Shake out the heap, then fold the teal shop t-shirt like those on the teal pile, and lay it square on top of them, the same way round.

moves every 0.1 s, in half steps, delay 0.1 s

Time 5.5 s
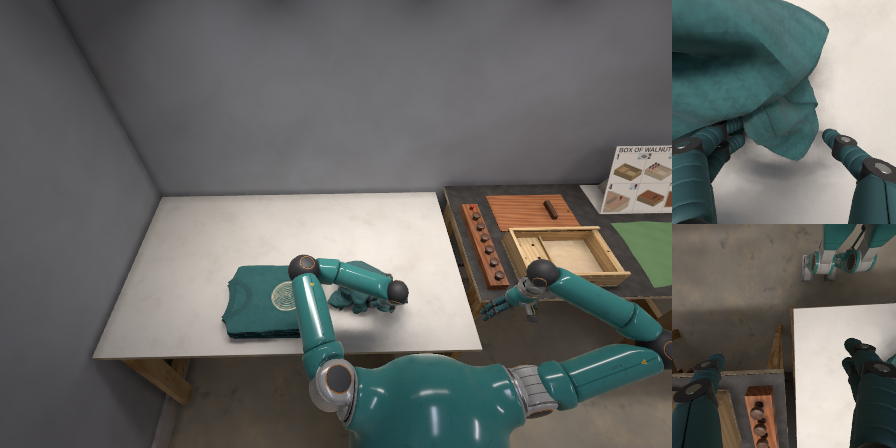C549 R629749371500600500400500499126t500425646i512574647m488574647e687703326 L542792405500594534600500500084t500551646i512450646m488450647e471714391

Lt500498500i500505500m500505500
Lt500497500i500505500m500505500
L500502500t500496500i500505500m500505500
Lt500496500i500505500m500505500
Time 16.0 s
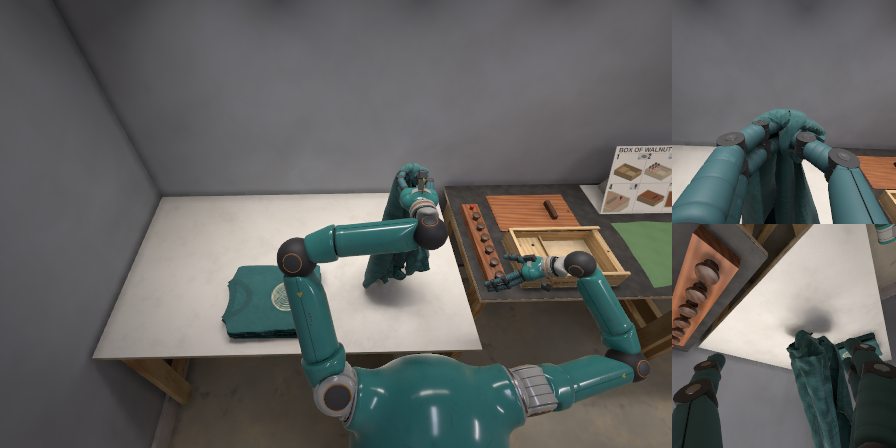C549 R627736403446574540438497422126t500425646i512574647m488574647e689739329 L545646424500515599600500500000t500509645i512494648m488496647e473659364

R495494510509490513500 L498414507521500500500
R495494510508490515500 L497412508521500500500
R495492510509490516500 L497410506521500500500e515496502
R495492510511490515500 L497414506520500501500e518500505
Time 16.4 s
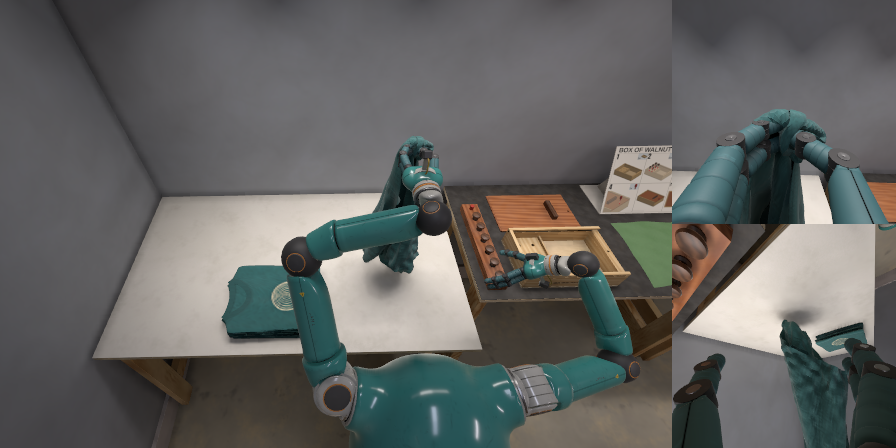C549 R626734405435564540445496417126t500425646i512574647m488574647e687745330 L544626426500500600600500500000t500509645i512494648m488496647e477658364

R495492510511490515500 L494416508520500501500
R494494508508490515500 L494412505521500500500
R493492507508490515500 L496410504521500500500
R493492507511490515500 L496412504521500500500
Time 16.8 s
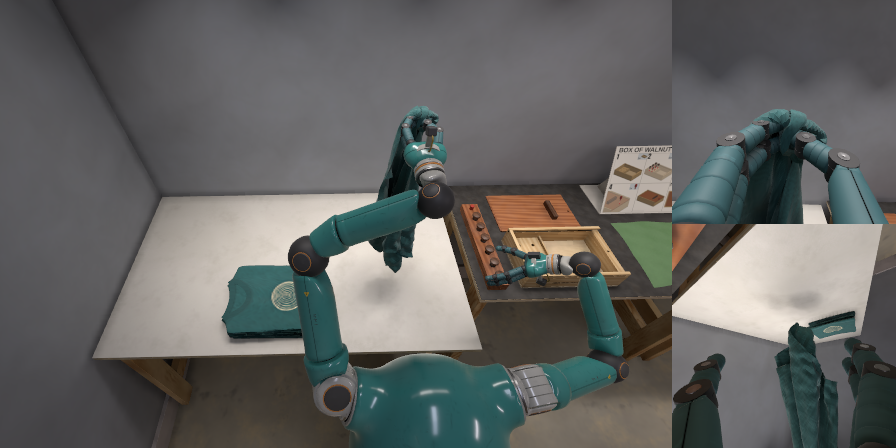C549 R624732407426554539451496413126t500425646i512574647m488574647e685751333 L543607427500486599600500500000t500509645i512494648m488496647e481655362

R494494508511490515500 L494412505521500500500
R494494508509490516500e488522508 L493412504521500500500
R494494505508490515500 L494414503521502500500
R493494504509490513500 L494414503521502500500
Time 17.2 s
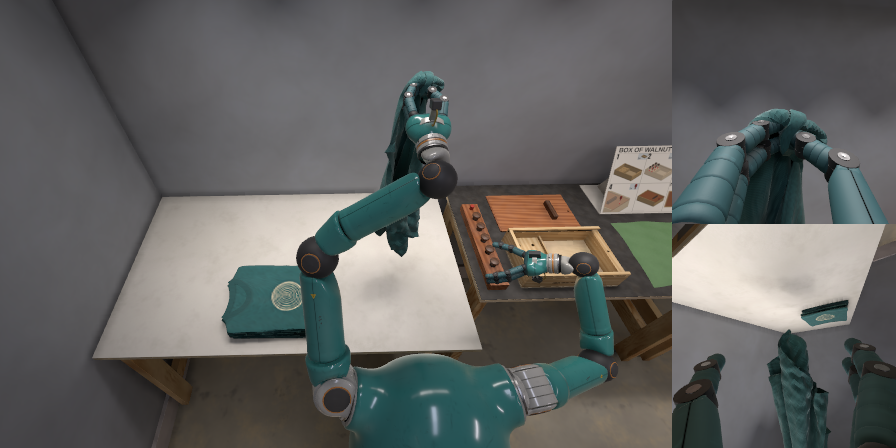C549 R623730408417542537458497409126t500425646i512574647m488574647e682756334 L542588428500472596600500500000t500509645i512494648m488496647e487652359

R493494504509490513500 L494422503518500500500
R496494504507492510500 L494436503515500502500
R497496503505494509500 L496450501513500502500
R496498501503496506500 L496464498510500499500
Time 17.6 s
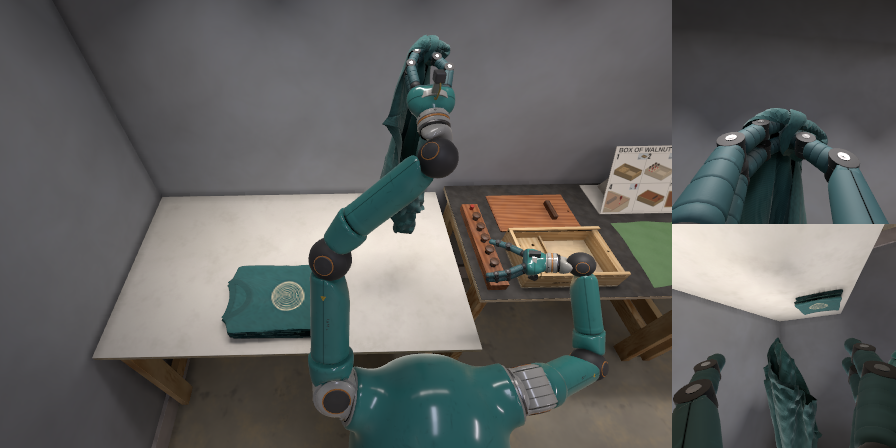C549 R621729409412533533465500406126t500425646i512574647m488574647e680761337 L541572429500460592600501500000t500509645i512494648m488496647e493650356

R497500500503498503500 L499482499
hold
R500500500500500500500
hold
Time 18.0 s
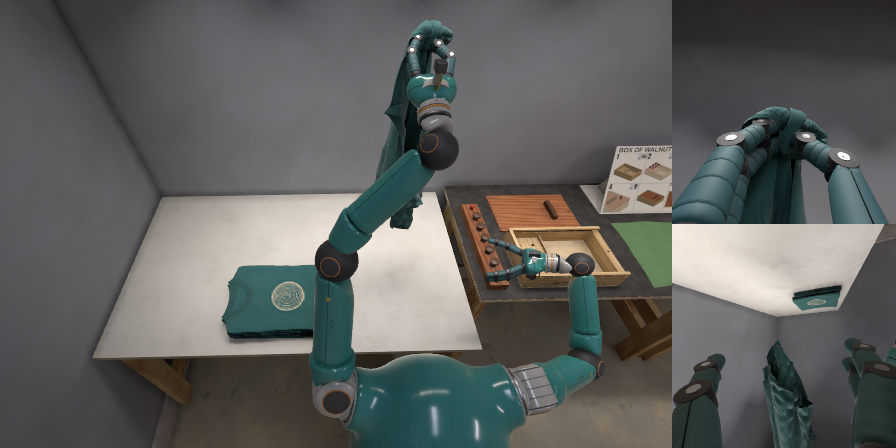C549 R621729409411531533466500406126t500425646i512574647m488574647e679761337 L541569429500458591600500500000t500509645i512494648m488496647e495649356

hold
hold
hold
hold
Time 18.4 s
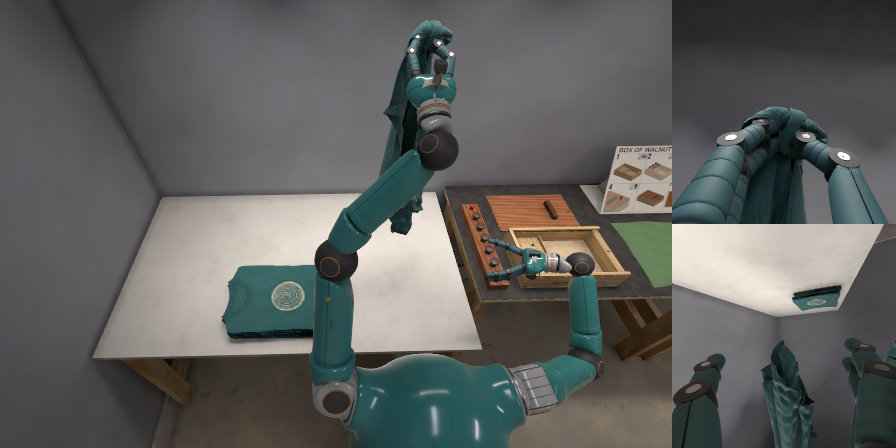C549 R621729409411531532466500406126t500425646i512574647m488574647e679761337 L540569429500458591600500500000t500509645i512494648m488496647e495649356

hold
hold
hold
hold
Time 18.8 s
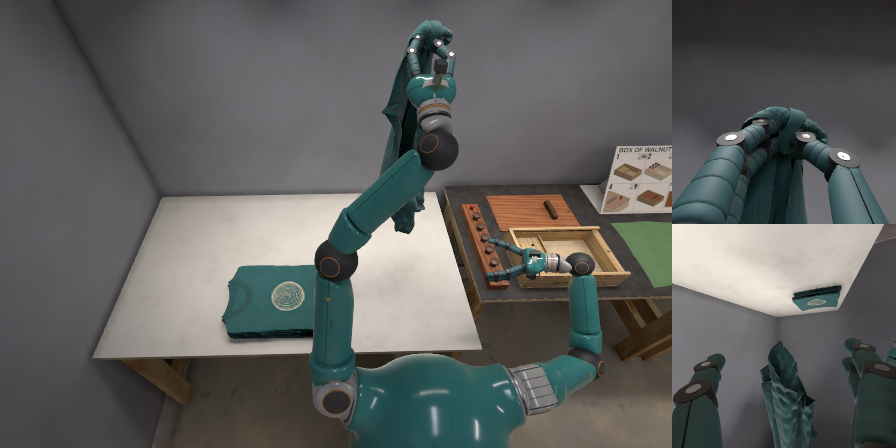C549 R621729409411531532466500406126t500425646i512574647m488574647e679761337 L540569429500458591600500500000t500509645i512494648m488496647e495649356

hold
hold
hold
hold
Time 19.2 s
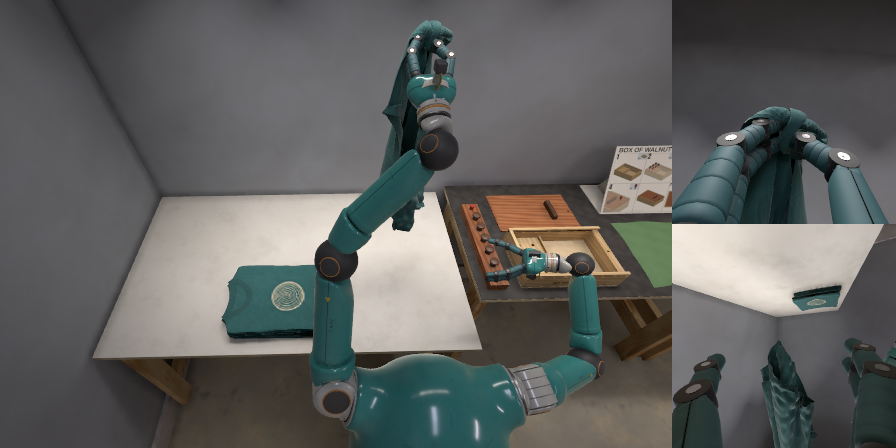C549 R621729409411531532466500406126t500425646i512574647m488574647e679761337 L540569429500458591600500500000t500509645i512494648m488496647e495649356

hold
hold
hold
hold
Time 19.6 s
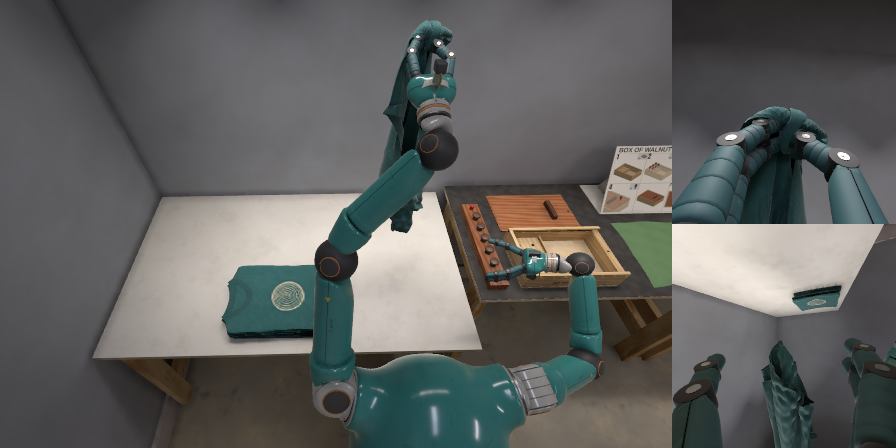C549 R621729409411531532466500406126t500425646i512574647m488574647e679761337 L540569429500458591600500500000t500509645i512494648m488496647e495649356

hold
hold
hold
hold
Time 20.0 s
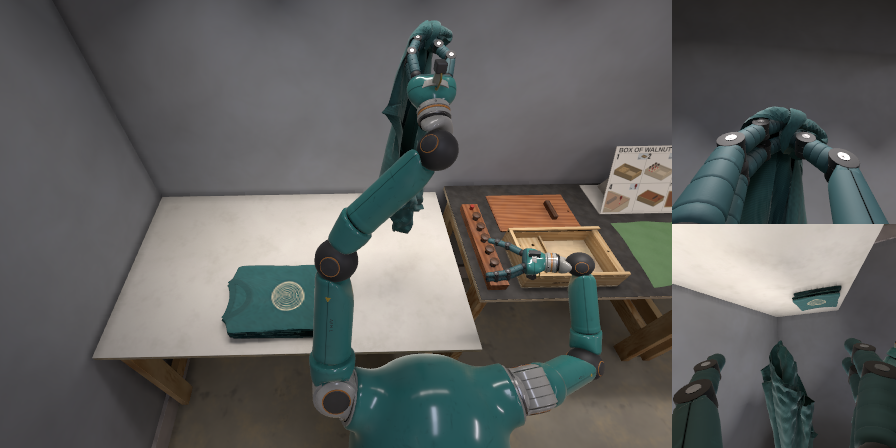C549 R621729409411531532466500406126t500425646i512574647m488574647e679761337 L540569429500458591600500500000t500509645i512494648m488496647e495649356

hold
hold
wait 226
R484500509501500504500t500505500i500495500m500495500
R465502518504498510500t500512500i500488500m500488500 Lt500468479
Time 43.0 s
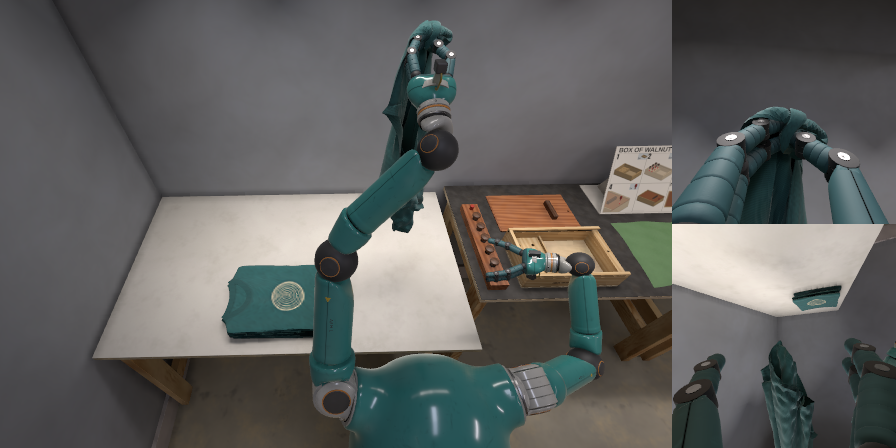C549 R620728410410530533466500406126t500426646i512572647m488572647e678762338 L540569429500458591600500500000t500509645i512494648m488496647e495649356

R445506528505498517500i500489500m500489500
R432506535506500522500t500510499i500490499m500490499
R420506540507498526500t500500501i500499500m500499500
R413506544509498527500t500512503i500490502m500490502
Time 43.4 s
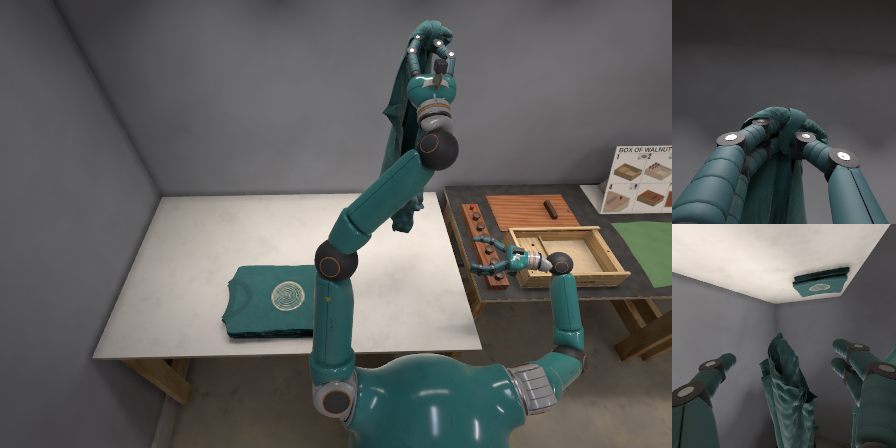C549 R606729417406514532467499405104t500438646i512560647m488560647e670770344 L540569429500458591600500500000t500509645i512494648m488496647e495649356

R411508545509498527500t500499500i500498500m500498500
R411506545510500526500t500500498i500499499m500499499e430544533
R410506544509500527500t500498498i500501499m500501499e423542531
R411506542509498527500t500516501i500489501m500489501e418540531
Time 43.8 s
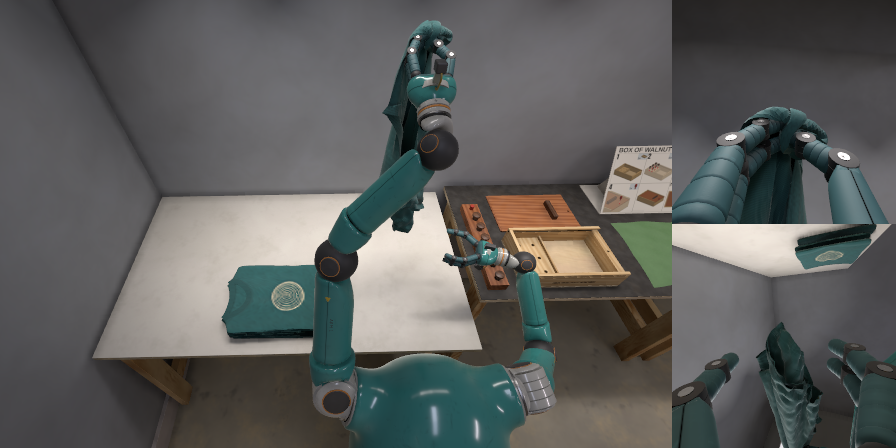C549 R586730427405493532468499405100t500440646i512557647m488557647e654780352 L540569429500458591600500500000t500509645i512494648m488496647e495649356

R422508538509498525500t500501500i500501500m500501500
R435506532507500520500
R452504524505500514500
R467502517504500510500
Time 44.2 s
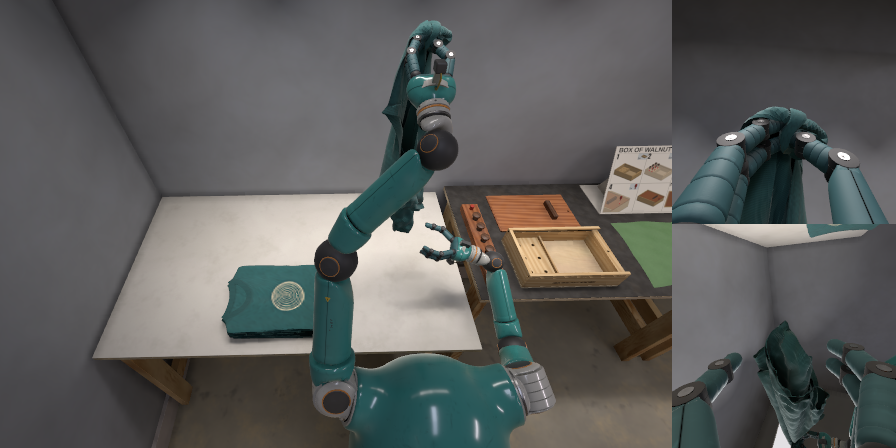C549 R572731434407477530469500405098t500442646i512557647m488557647e639786357 L540569429500458591600500500000t500509645i512494648m488496647e495649356

R481502509
R494500503500500503500
hold
hold
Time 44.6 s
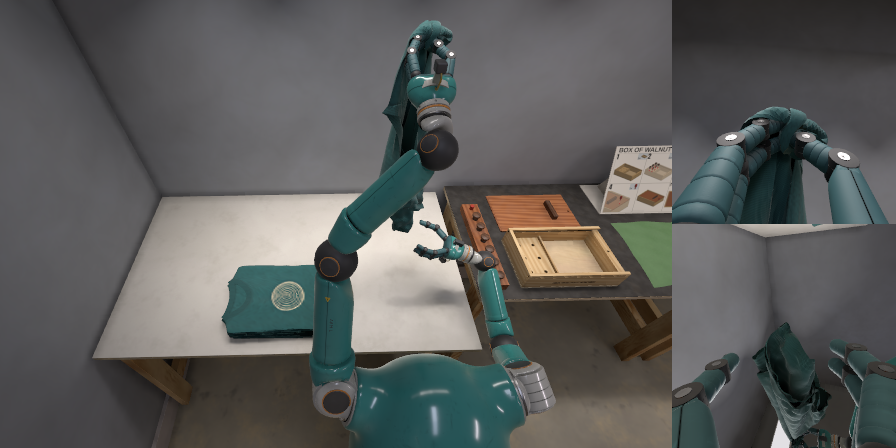C549 R570732435408474529470500405100t500441646i512558647m488558647e636787358 L540569429500458591600500500000t500509645i512494648m488496647e495649356

hold
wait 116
R497500500
R490502501502498496500
R479502498502498490500
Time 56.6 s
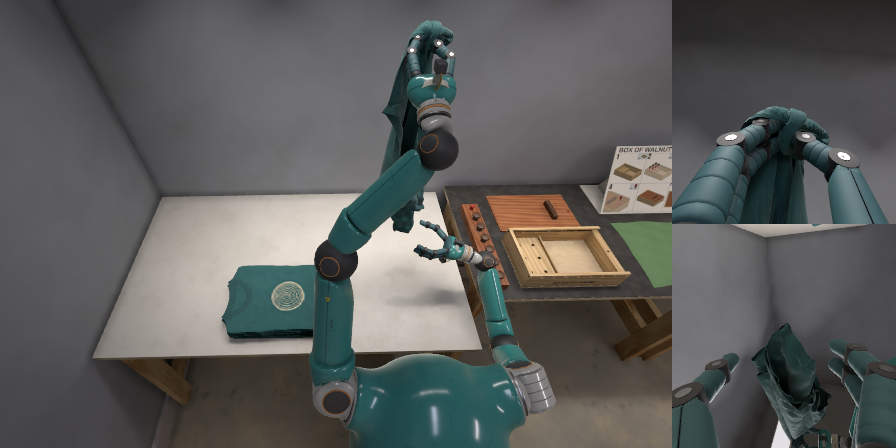C549 R569732435408475529470500405100t500441646i512558647m488558647e636786358 L540569429500458591600500500000t500509645i512494648m488496647e495649356

R466502495504496483500
R454506493507494478500
R445510493510494472500e494476532
R438514494512494465500e492470536
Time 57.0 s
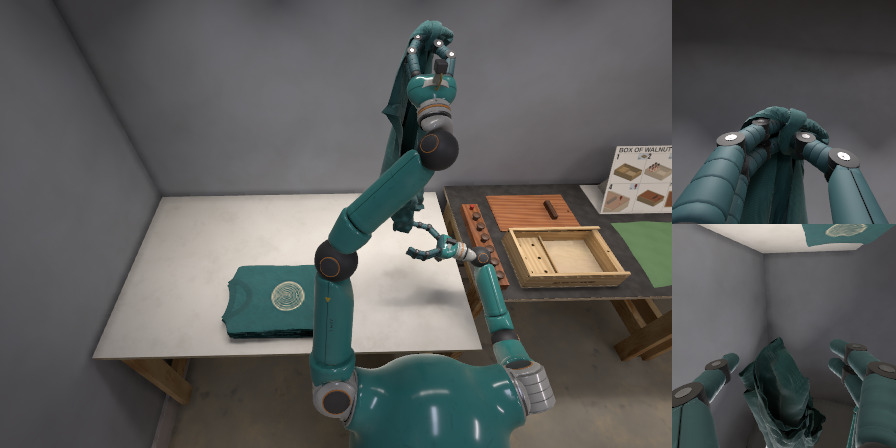C549 R560733434404489524475509404100t500441646i512558647m488558647e636782363 L540569429500458591600500500000t500509645i512494648m488496647e495649356

R434516492513494461500e495460542
R434520495516496456500e496454547
R436524498520500450500e495448548
R445524504523504445500e495438551
